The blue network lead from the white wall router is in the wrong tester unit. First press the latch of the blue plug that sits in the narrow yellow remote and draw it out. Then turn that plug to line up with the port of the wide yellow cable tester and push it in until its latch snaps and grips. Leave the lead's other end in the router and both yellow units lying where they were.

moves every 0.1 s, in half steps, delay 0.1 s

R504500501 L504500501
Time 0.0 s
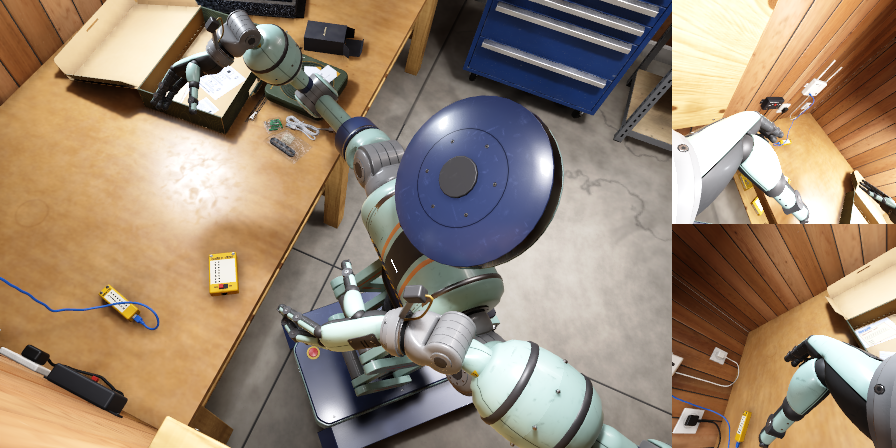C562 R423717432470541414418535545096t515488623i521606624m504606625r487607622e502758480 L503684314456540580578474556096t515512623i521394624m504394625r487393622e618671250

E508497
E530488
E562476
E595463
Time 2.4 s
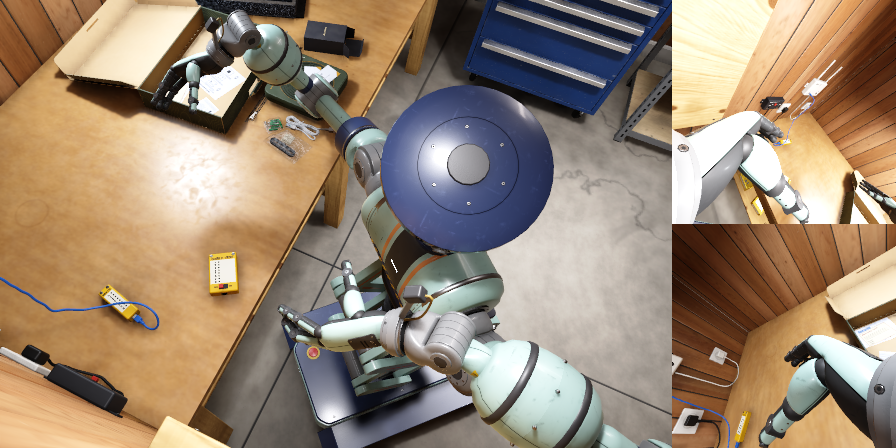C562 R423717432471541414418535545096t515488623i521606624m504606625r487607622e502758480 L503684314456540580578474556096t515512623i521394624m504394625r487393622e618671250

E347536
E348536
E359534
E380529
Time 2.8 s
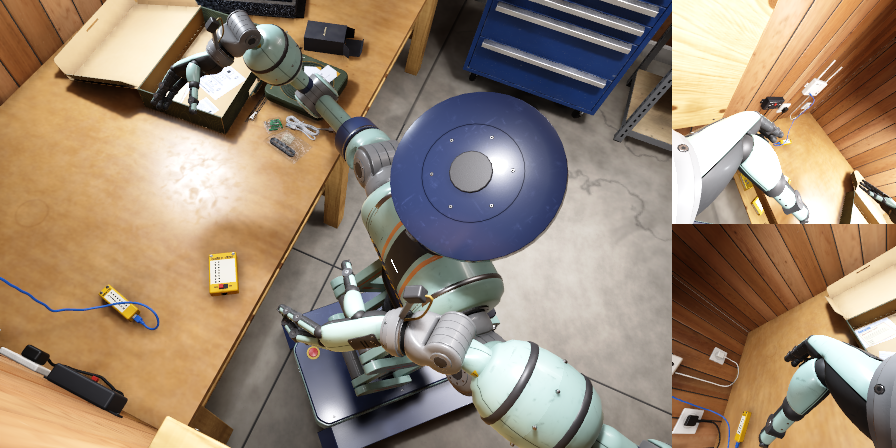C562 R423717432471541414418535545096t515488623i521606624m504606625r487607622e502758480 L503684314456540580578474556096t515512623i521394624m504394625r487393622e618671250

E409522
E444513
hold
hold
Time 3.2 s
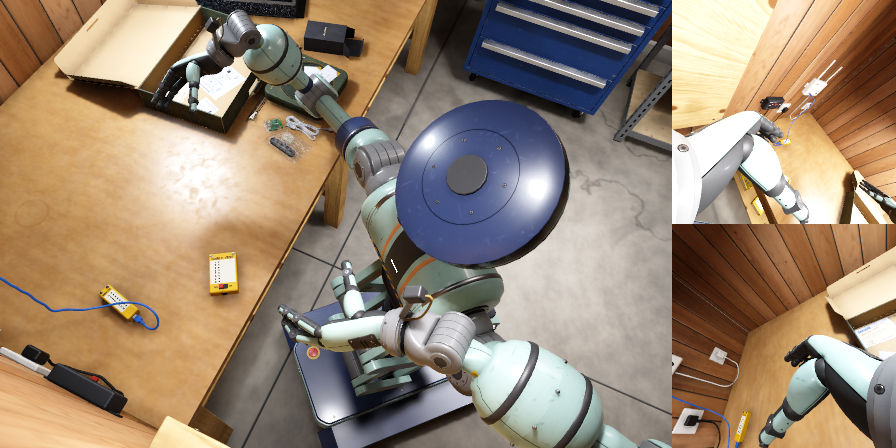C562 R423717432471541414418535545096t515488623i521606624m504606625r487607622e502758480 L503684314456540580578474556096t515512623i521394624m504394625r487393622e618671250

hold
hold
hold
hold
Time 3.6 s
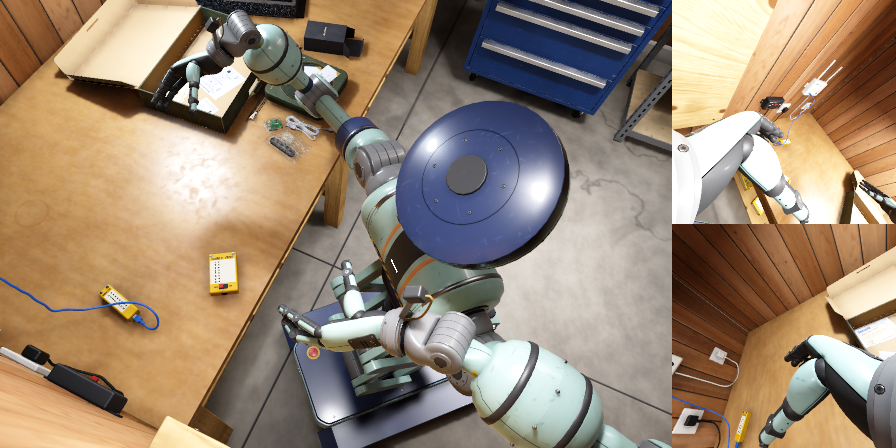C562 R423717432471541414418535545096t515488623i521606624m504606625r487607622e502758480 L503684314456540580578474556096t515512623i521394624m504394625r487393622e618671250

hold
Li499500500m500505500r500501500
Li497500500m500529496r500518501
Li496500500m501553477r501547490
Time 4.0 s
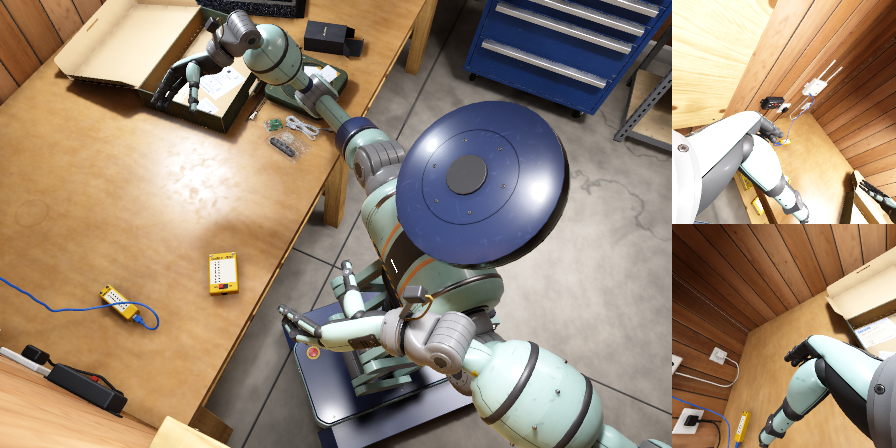C562 R423717432471541414418535545096t515488623i521606624m504606625r487607622e502758480 L503684314456540580578474556096t515512623i521394624m504395625r487393622e618671250

Li495500500m502553460r502563461
Lm502531455r502544450
Lm501511471r502518457
Lm500501489
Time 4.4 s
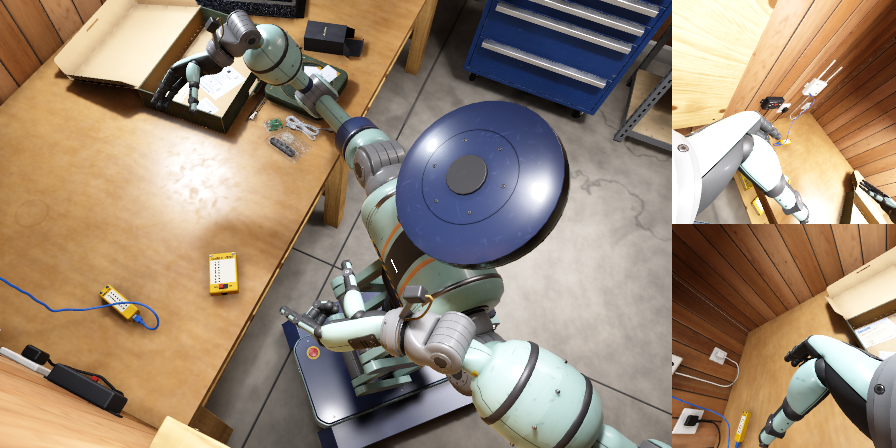C562 R423717432471541414418535545096t515488623i521606624m504606625r487607622e502758480 L503684314456540580578474556072t515512623i515395624m506455581r489459579e618671250

Lm500501497
Lr500500498
hold
hold
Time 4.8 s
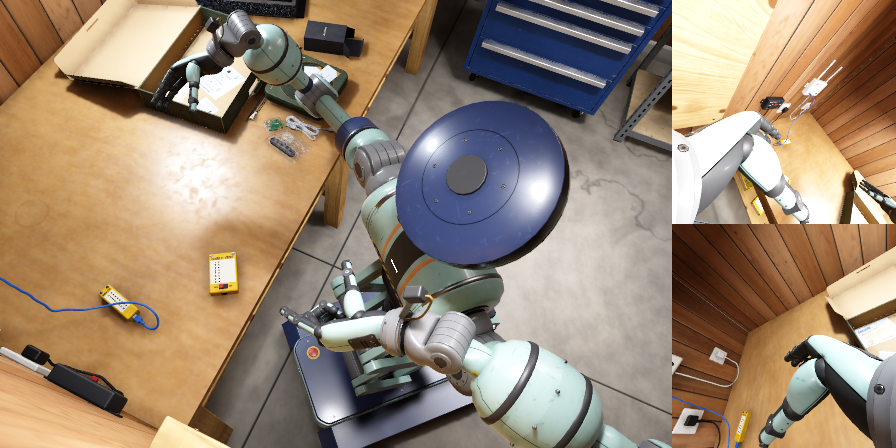C562 R423717432471541414418535545096t515488623i521606624m504606625r487607622e502758480 L503684314456540580578474556072t515512623i515395624m506457575r490460567e618671250

hold
hold
Rr500498500
Ri501500500m501500500r500475500
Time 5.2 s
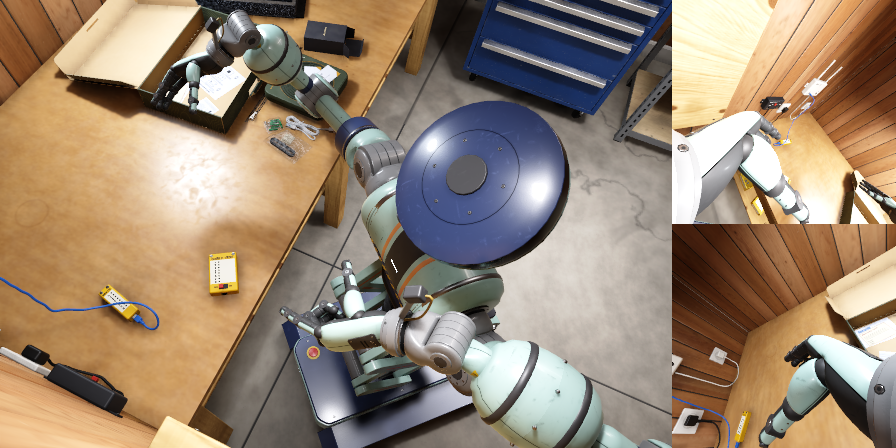C562 R423717432471541414418535545096t515488623i521606624m504606625r487607622e502758480 L503684314456540580578474556071t515512623i515395624m506457575r490460567e618671250

Ri502500500m502500500r501445484
Ri502500500r502441459
Rr503462446
Rr502489464
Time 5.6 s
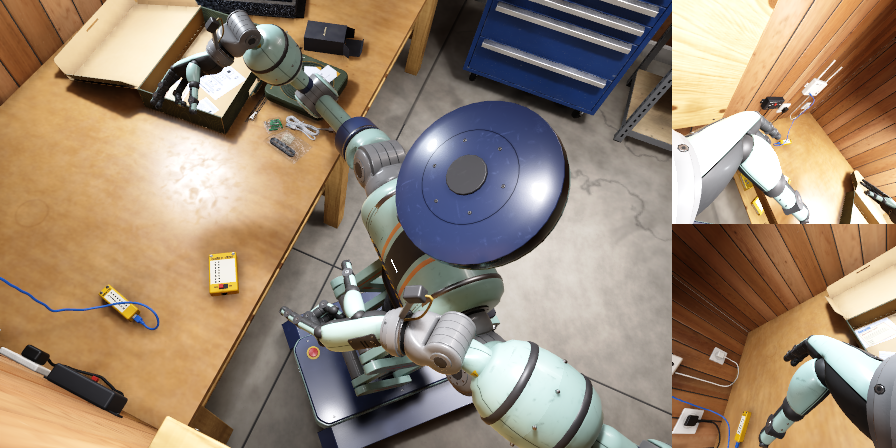C562 R423717432471541414418535545096t515488623i523605624m506606625r489545594e502758480 L503684314456540580578474556071t515512623i515395624m506457575r490460567e618671250

Rr501498484
Rr500500495
hold
hold
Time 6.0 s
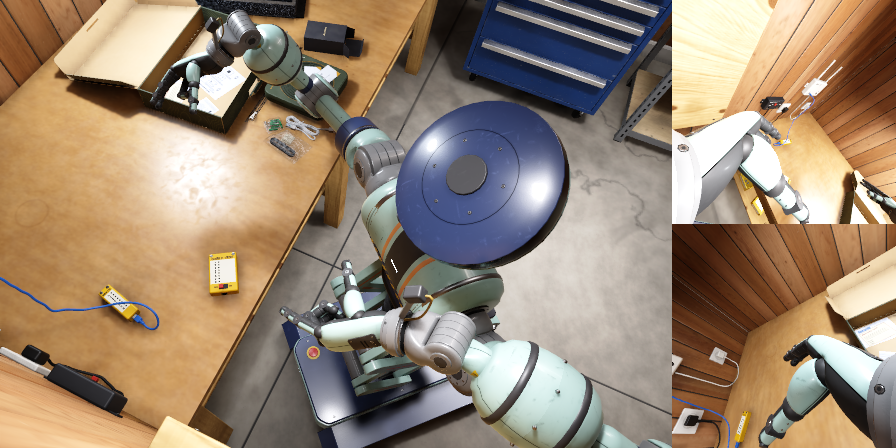C562 R423717432471541414418535545096t515488623i523606624m506606625r490540568e502758480 L503684314456540580578474556071t515512623i515395624m506457575r490460567e618671250

hold
hold
hold
hold
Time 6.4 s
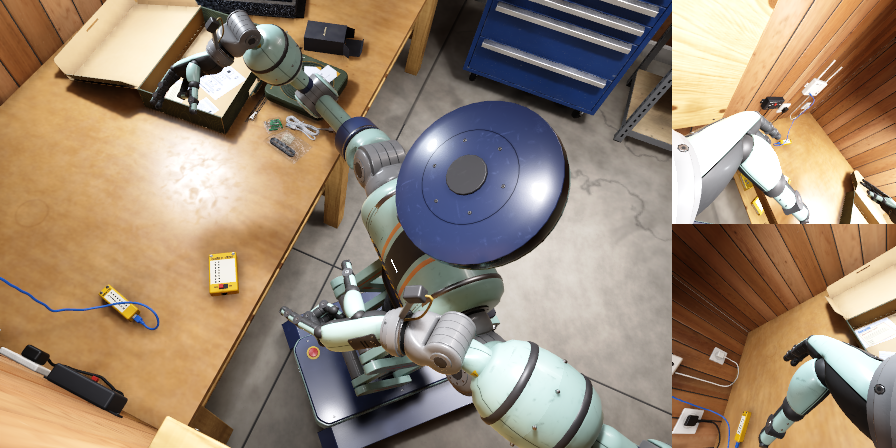C562 R423717432471541414418535545096t515488623i523606624m506606625r490541566e502758480 L503684314456540580578474556071t515512623i515395624m506457575r490460567e618671250

hold
hold
hold
hold
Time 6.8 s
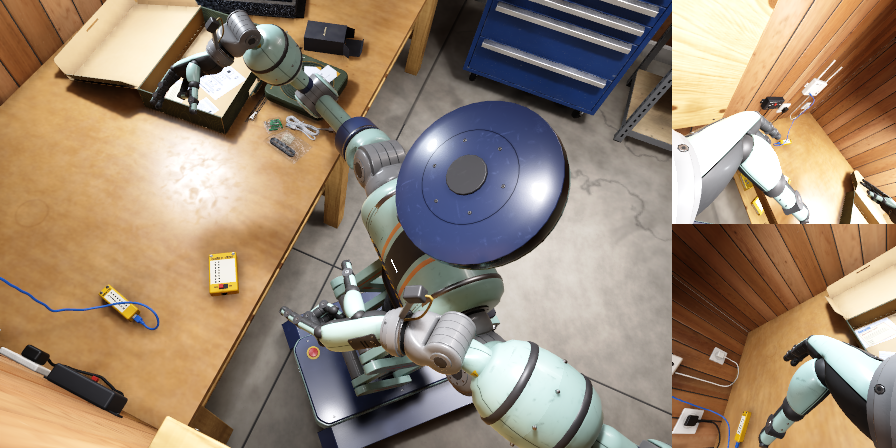C562 R423717432471541414418535545096t515488623i523606624m506606625r490541566e502758480 L503684314456540580578474556071t515512623i515395624m506457575r490460567e618671250

hold
hold
hold
hold
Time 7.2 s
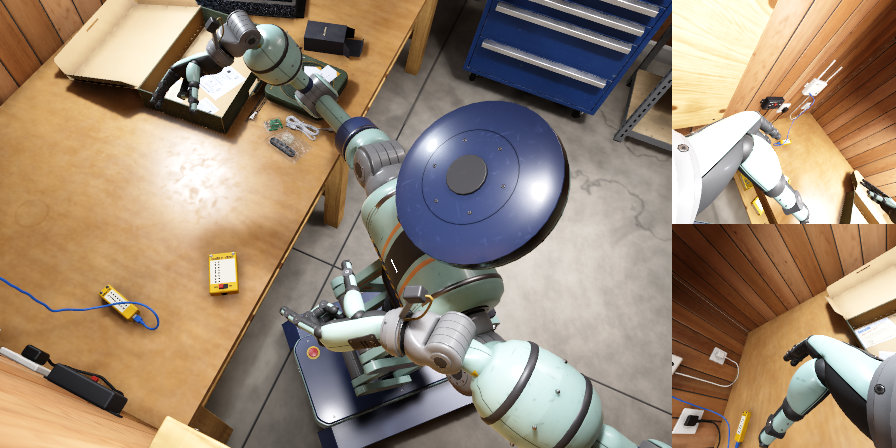C562 R423717432471541414418535545096t515488623i523606624m506606625r490541566e502758480 L503684314456540580578474556071t515512623i515395624m506457575r490460567e618671250

hold
hold
hold
hold
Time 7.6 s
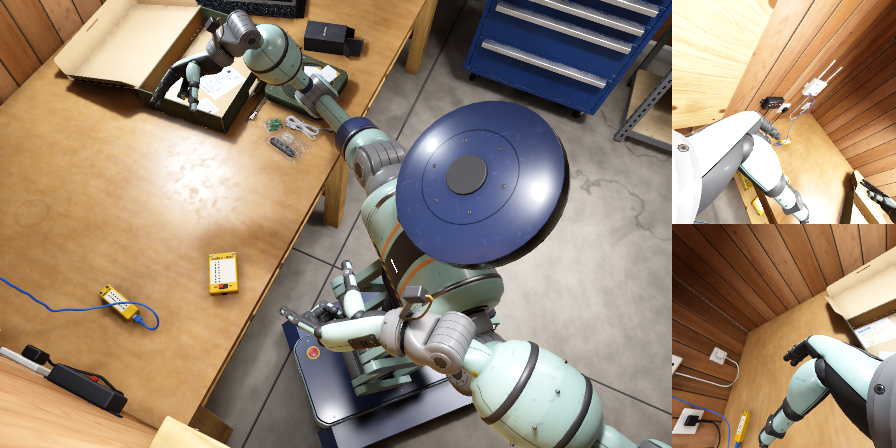C562 R423717432471541414418535545096t515488623i523606624m506606625r490541566e502758480 L503684314456540580578474556071t515512623i515395624m506457575r490460567e618671250

hold
hold
hold
hold
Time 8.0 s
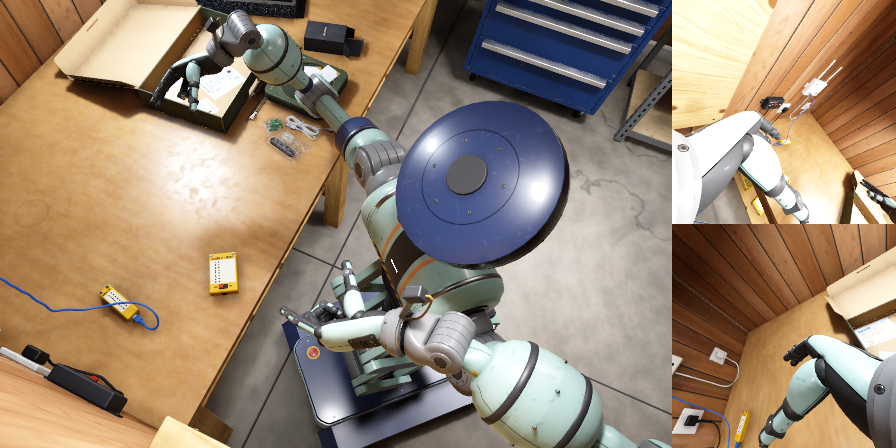C562 R423717432471541414418535545096t515488623i523606624m506606625r490541566e502758480 L503684314456540580578474556071t515512623i515395624m506457575r490460567e618671250

hold
hold
hold
hold
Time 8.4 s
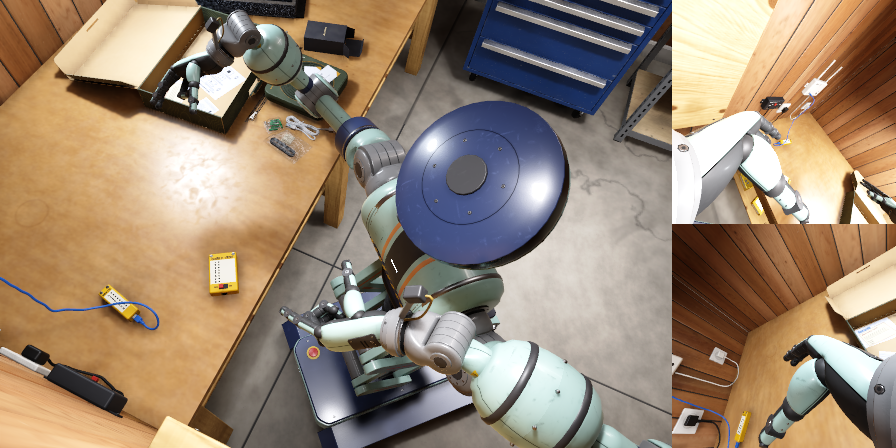C562 R423717432471541414418535545096t515488623i523606624m506606625r490541566e502758480 L503684314456540580578474556071t515512623i515395624m506457575r490460567e618671250

hold
hold
hold
hold
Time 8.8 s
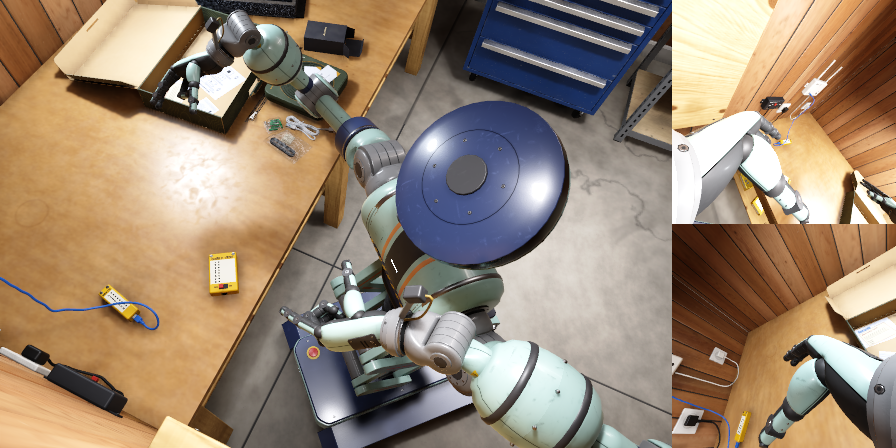C562 R423717432471541414418535545096t515488623i523606624m506606625r490541566e502758480 L503684314456540580578474556071t515512623i515395624m506457575r490460567e618671250

hold
hold
hold
hold
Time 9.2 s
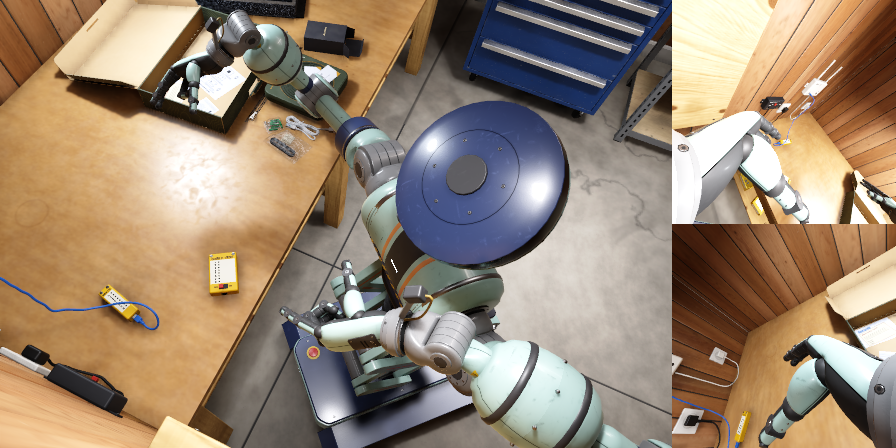C562 R423717432471541414418535545096t515488623i523606624m506606625r490541566e502758480 L503684314456540580578474556071t515512623i515395624m506457575r490460567e618671250

hold
hold
hold
hold
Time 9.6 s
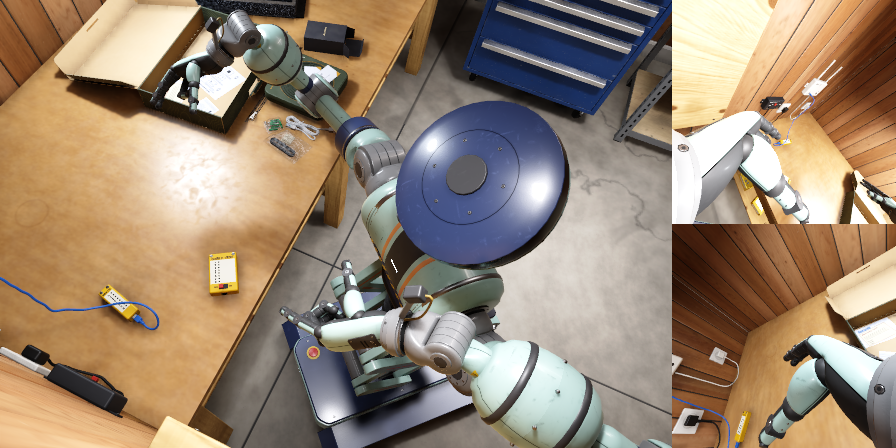C562 R423717432471541414418535545096t515488623i523606624m506606625r490541566e502758480 L503684314456540580578474556071t515512623i515395624m506457575r490460567e618671250

hold
hold
hold
hold
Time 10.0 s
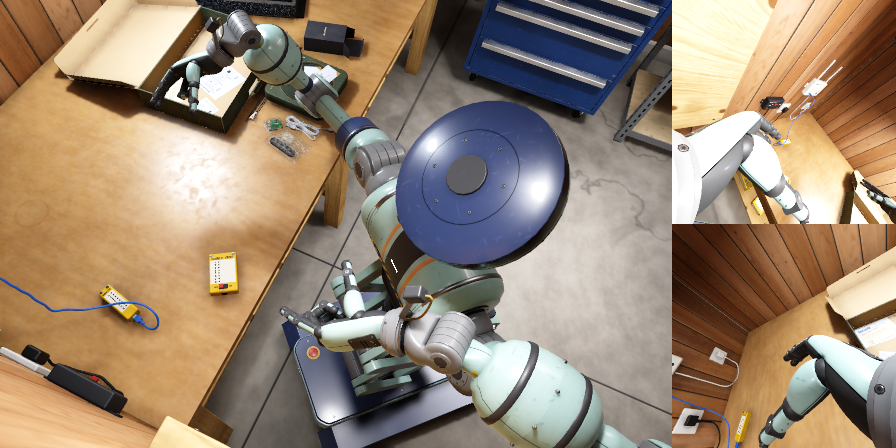C562 R423717432471541414418535545096t515488623i523606624m506606625r490541566e502758480 L503684314456540580578474556071t515512623i515395624m506457575r490460567e618671250

hold
hold
hold
hold
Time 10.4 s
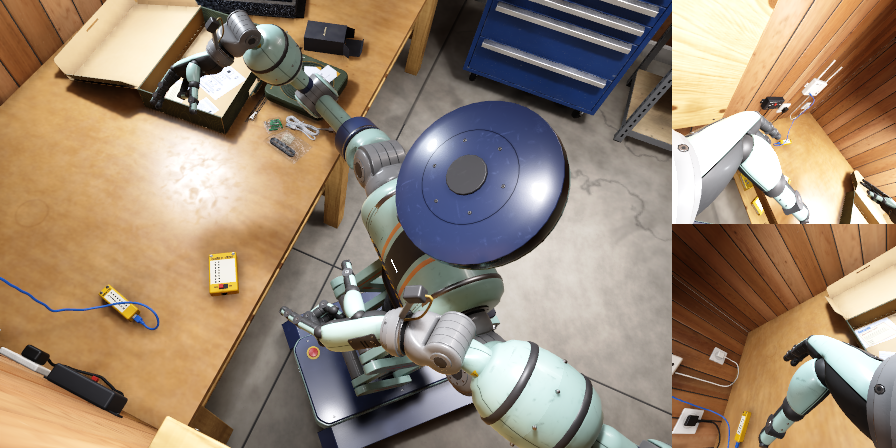C562 R423717432471541414418535545096t515488623i523606624m506606625r490541566e502758480 L503684314456540580578474556071t515512623i515395624m506457575r490460567e618671250

hold
hold
hold
hold
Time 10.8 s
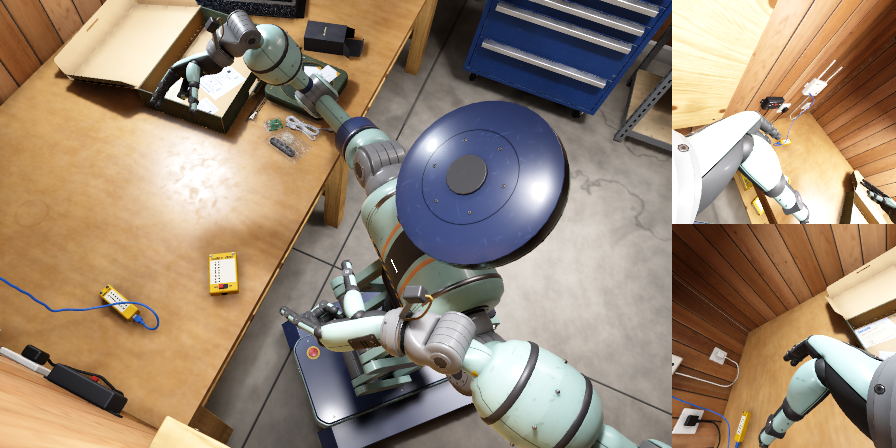C562 R423717432471541414418535545096t515488623i523606624m506606625r490541566e502758480 L503684314456540580578474556071t515512623i515395624m506457575r490460567e618671250

hold
hold
hold
hold
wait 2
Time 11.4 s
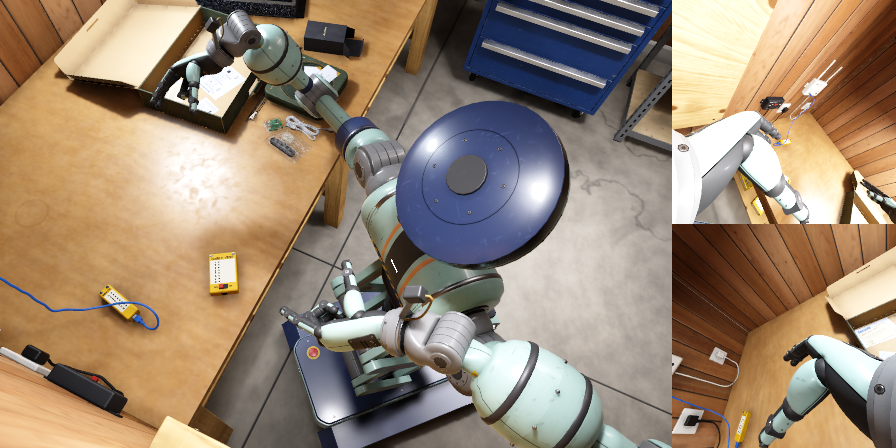C562 R423717432471541414418535545096t515488623i523606624m506606625r490541566e502758480 L503684314456540580578474556071t515512623i515395624m506457575r490460567e618671250

hold
hold
hold
hold
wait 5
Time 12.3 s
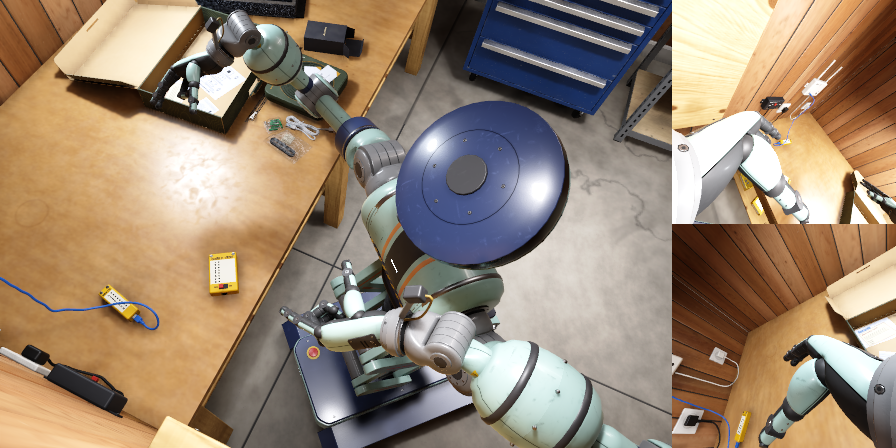C562 R423717432471541414418535545096t515488623i523606624m506606625r490541566e502758480 L503684314456540580578474556071t515512623i515395624m506457575r490460567e618671250

hold
hold
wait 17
R500500498502498502500t500503501i500494501m500497500 L504494501496500497500t500497501i500509502
R497504493503494505500t500507501i500490501m500493500 L506490499492500497500t500493502i500512502e469488491
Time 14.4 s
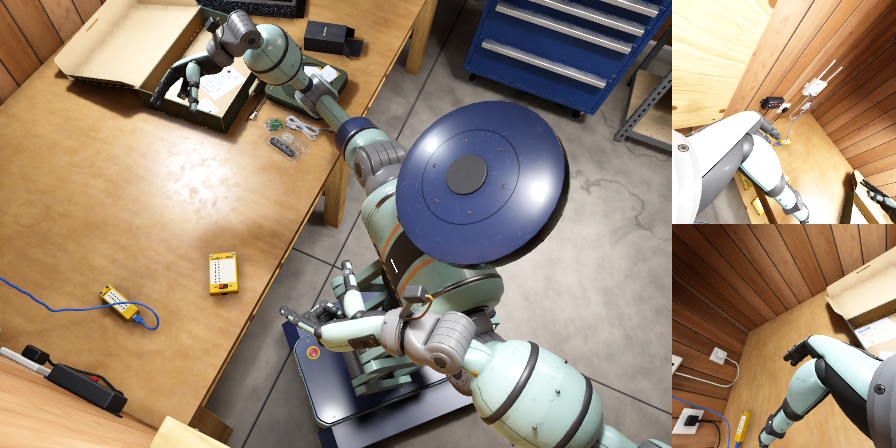C562 R423717432471541414417535544096t515488623i523605624m506606625r490541566e502758480 L503684314456541580578474557071t515512623i515395624m506457575r490460567e618671250

R490508488507488507500t500510501i501488501m500490500 L509486497487500494500t500490501i500514501e461488489
R483512481509484510500t500511500i501489500m500489500 L513482496480500488500t500489501i500512500e460484495
R478516474512480514500t500510500i500490500m500489500 L517474495474500487500t500490500i500511500e457480501
R476516472513478516500t500510500i500490500m500489500 L521470495472502487500t500490500i500510500e457478501
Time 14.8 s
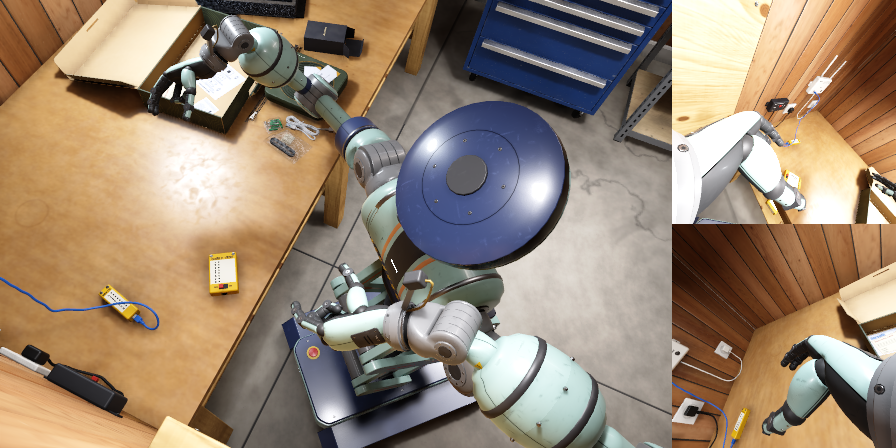C562 R420719428476544413412527538077t515500624i524590626m506594625r490541566e502758480 L504681313459553574576476560051t515500625i515412625m506457575r490460567e615670249

R474516471515476517500i500496500m501490500 L526468492469506489500t500490500i500510500e463478504
R477518470515476517500t500506500i500497500m501495500 L528468489469508493500t500490500i500511500
R479520468515478517500t500505500m500496500 L533468487470510497500t500491500i500505500
R479518466515478517500t500505500i500496500 L537470488472512499500t500491500i500504500
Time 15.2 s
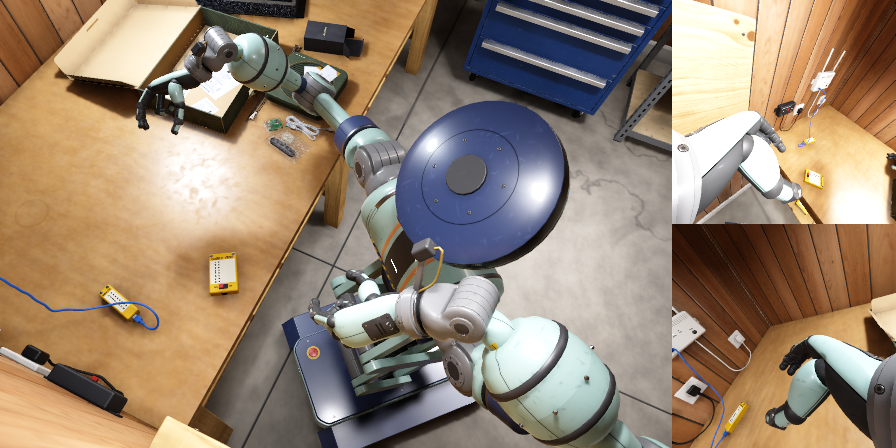C562 R414723421486552416404512524060t515509624i524584626m507584625r490541566e501756480 L510675310466571562578484561032t515488625i515425626m506457575r490460567e612667250

R480516464517478519500t500501500i500499500m500499500 L539470486475512504500t500496500i500501500
R482518464519478519500t500502500i500499500m500498500 L539470484476514508500t500496499i501510498m500500499r500500499
R482520464519480519500t500499500i500501500m501500500 L541470485476516512500t500500499i500501500m500499500
R482522464519480519500m500501500e477470494 L545472485477516514500t500497500
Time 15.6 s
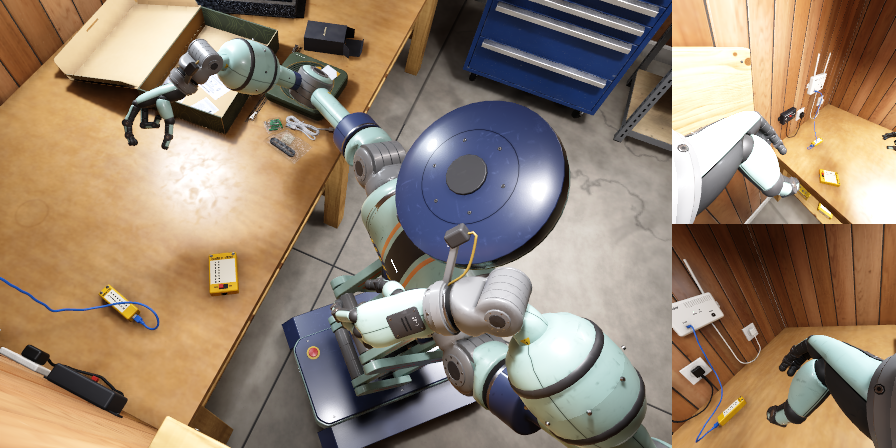C562 R409727415491560421401499511055t515511624i524582626m506582625r490541566e499751481 L516670307469579552583496556024t515482625i516428625m506457574r490460566e614669250

R481522466521482520500m500501500 L547472488479516517500t500494499i500503499m500499500
R482520464521482522500e461492477 L547470488479516517500t501486498i501513497m500500497r500500497
R481520458520482524500e449514463 L549470488479516519500t500499500i500499500m500501500r500500501
R479520456520484524500e441532452 L548472490478516521500m500500501r500500501
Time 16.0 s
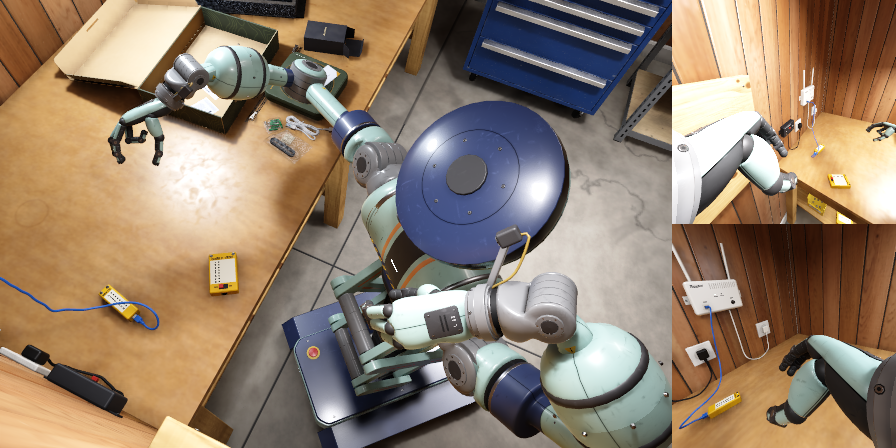C562 R403732406492572431402482493056t515511624i524582626m506583625r490541566e495745480 L526664303464584542589517543011t516473623i516437623m506456572r490460564e617674247

R479522454523484522500 L548472492478516521500i499491502m500500502
R482522452523484522500 L550470492478516521500
R484522453523486522500 L550470494476516522500
R484520453522486524500 L550472494476514522500
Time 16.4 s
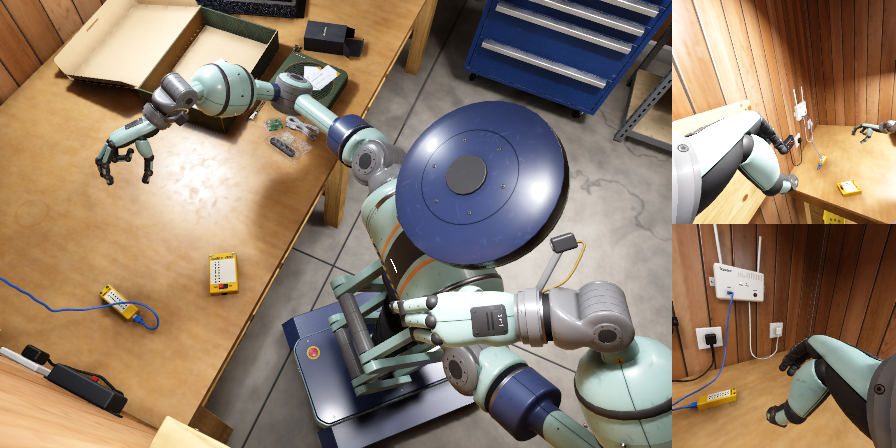C562 R398737396487581442408469477056t515511624i524582626m506583625r490541566e486749473 L536658301456583533589536528021t515478624i515428626m506456574r490460566e621680243

R484520453525488522500 L549472496478512523500
R484522453525488522500 L547472498478512523500
R486520453525490522500 L545474497480512523500
R488520453525490520500 L543476497480510521500
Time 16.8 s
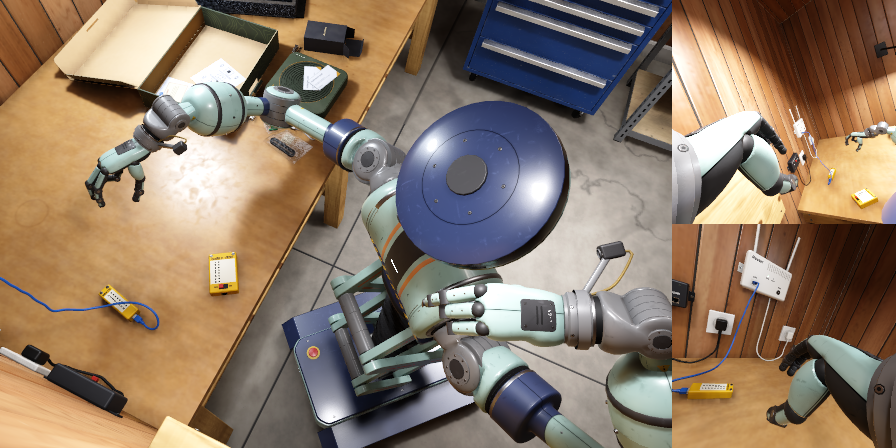C562 R393742386478587456417459462056t515511624i524582626m506583625r490541566e479753465 L545652299444580523583554512021t515478624i515428626m506456574r490460566e623685241

R488520453525492520500 L543476499480508521500
R490522454525492520500 L545476499478508523500
R490522454525492518500 L545476499478508523500
R492520454526494516500 L545476497480508523500
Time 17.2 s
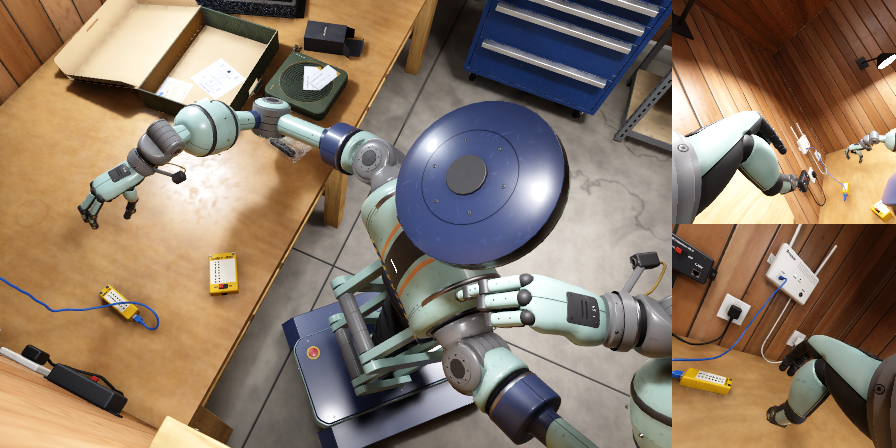C562 R389747376467590471426456449056t515511624i524582626m506583625r490541566e474755457 L553647298433573516573568497021t515478624i515428626m506456574r490460566e625689239

R492522454526494515500 L545476497480508525500
R494522452528494515500e468498448 L545478497480506525500
R494522452528494513500e468486450 L545478495480506525500
R496522453529494509500e466480448 L547476496478506525500
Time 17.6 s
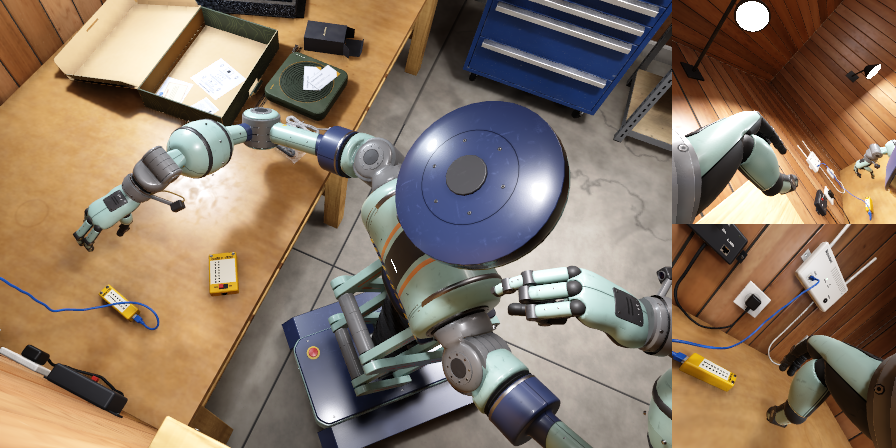C562 R387753366458590488433460437056t515511624i524582626m506583625r490541566e468755449 L562641297422561509559578482021t515478624i515428626m506456574r490460566e626693237

R498522453531494507500e467476446 L548478494477504527500
R500524453532492505500e467472444 L546480494479504527500
R501522458531492499500e467464442 L544480493482502525500
R505520460529492495500e469458442 L537482494484502522500
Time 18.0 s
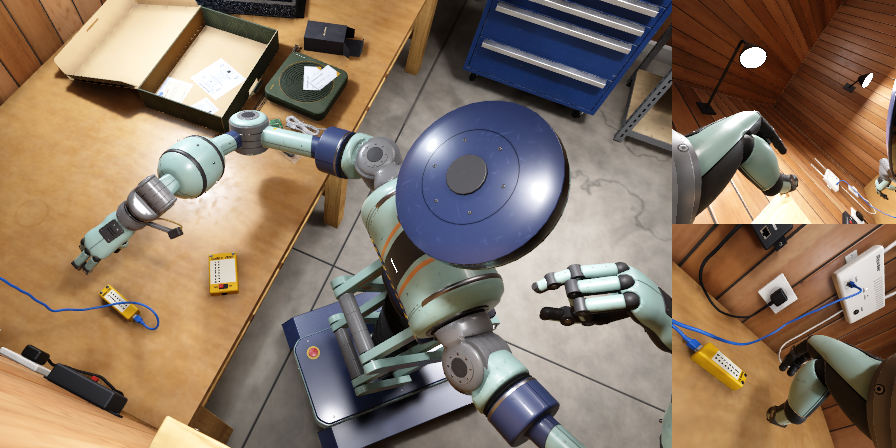C562 R385757358454589504438471427056t515511624i524582626m506583625r490541566e463749441 L570637296412548504545584469021t515478624i515428626m506456574r490460566e627697235

R506516465527492494500e472446447 L529486497487502516500
R506514475522492491500e479436458 L519492497492500511500
R507510485515494492500e485446467 L510496500495500505500
R505504493509496495500e490462474
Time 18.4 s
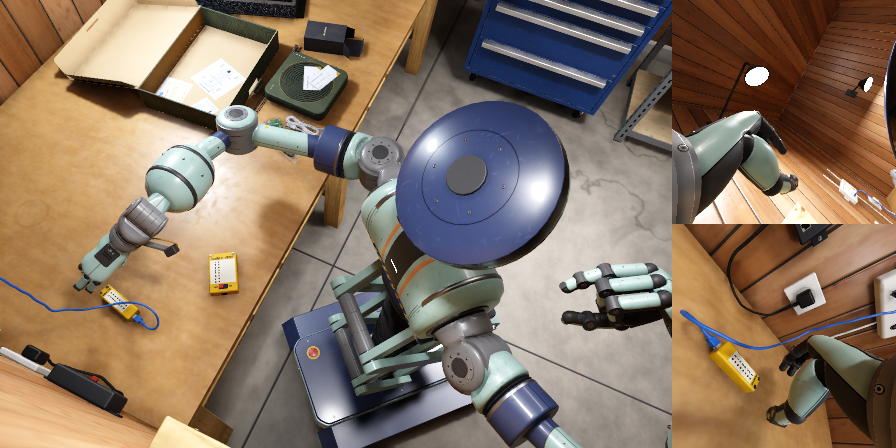C562 R386762350458588521442491419056t515511624i524582626m506583625r490541566e458737434 L575634294407536500533585460021t515478624i515428626m506456574r490460566e627700234

R505502497 L504498503
R502498500500498498500
R504500501
hold
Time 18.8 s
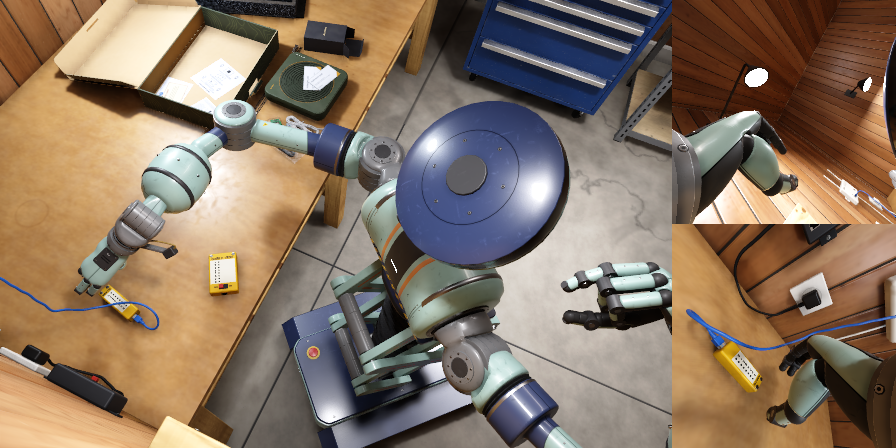C562 R386762350459589523443495418056t515511624i524582626m506583625r490541566e457731433 L576633295407536500533585459021t515478624i515428626m506456574r490460566e627700234

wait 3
R506496501 L506498503
hold
hold
L504498501
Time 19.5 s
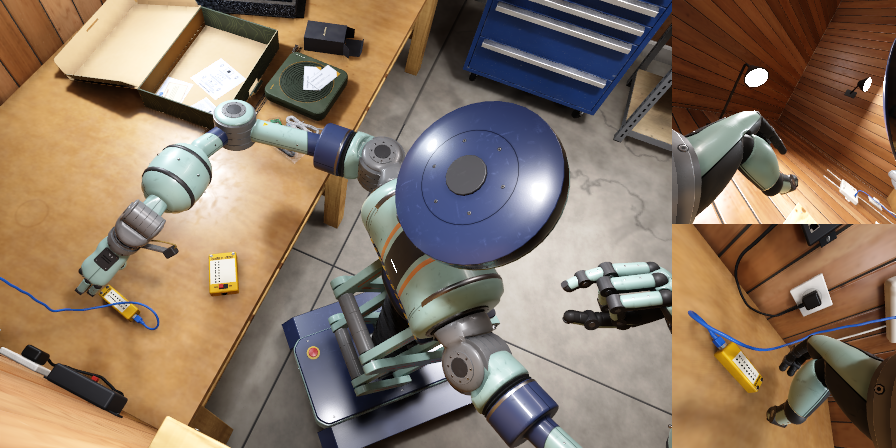C562 R387762349459589522443495418056t515511624i524582626m506583625r490541566e457731433 L576633295407537500533585459021t515478624i515428626m506456574r490460566e627700234

hold
R504502499 L504498501
R503510494
R504524487
R504536478
